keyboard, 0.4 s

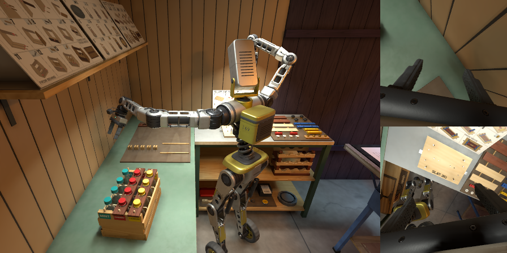R 423 321 1540, 0 100 0, 79 0 61, 110. L -464 606 1094, -38 85 -36, -69 0 73, 75. Base. Camera 826, 0 45 89, 100 0 0

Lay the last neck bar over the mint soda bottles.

B 0 0 -14.5
